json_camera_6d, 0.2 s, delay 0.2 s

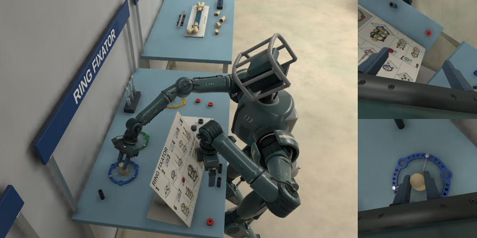R -273 223 1500, -32 91 25, -81 -40 43, 26. L 109 191 1166, 3 72 69, 13 69 -72, 110. Base. Camera 1245, -3 -72 -69
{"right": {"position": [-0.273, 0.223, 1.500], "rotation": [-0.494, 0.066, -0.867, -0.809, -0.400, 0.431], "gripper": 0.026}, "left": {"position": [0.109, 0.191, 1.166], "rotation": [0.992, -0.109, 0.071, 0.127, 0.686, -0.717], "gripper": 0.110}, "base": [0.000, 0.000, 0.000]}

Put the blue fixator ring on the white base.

{"right": {"position": [-0.267, 0.170, 1.460], "rotation": [-0.439, 0.091, -0.894, -0.854, -0.353, 0.383], "gripper": 0.000}, "left": {"position": [0.109, 0.191, 1.166], "rotation": [0.992, -0.109, 0.071, 0.127, 0.686, -0.717], "gripper": 0.110}, "base": [0.000, 0.000, 0.000]}
